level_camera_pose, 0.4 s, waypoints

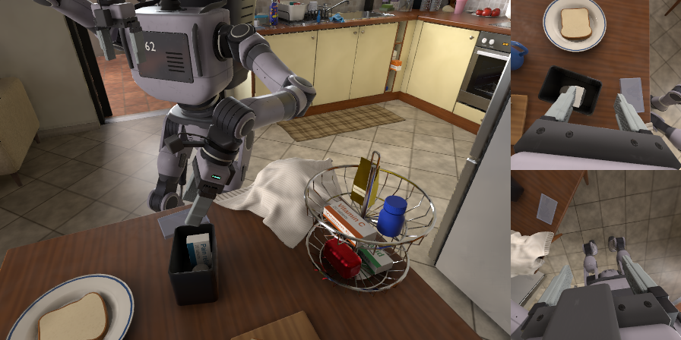R -345 191 842, 0 100 0, -91 0 41, 94. L -140 413 492, -46 88 -15, -26 2 96, 70. Camera 568, -1 55 83, 100 2 0
R414548460500600500409500541094 L465603373454588485474502596070

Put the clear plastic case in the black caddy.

L460619404453585477457500590094
